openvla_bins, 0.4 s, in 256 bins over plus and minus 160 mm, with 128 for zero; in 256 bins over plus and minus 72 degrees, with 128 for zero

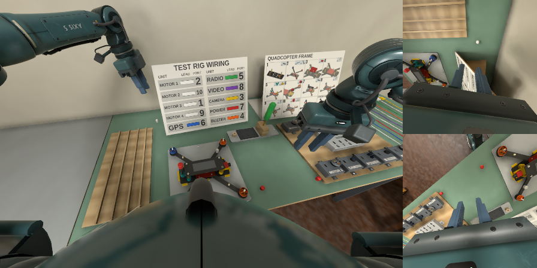R 284 31 365, 0 67 74, -99 -12 11, 28. L -226 -181 532, 19 66 73, 5 -75 66, 26. Base. Head 0 48. Camera 478, 0 -67 -74

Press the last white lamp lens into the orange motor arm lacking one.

128 128 128 128 128 128 65 123 149 178 128 122 113 60 128 128 128 128 128
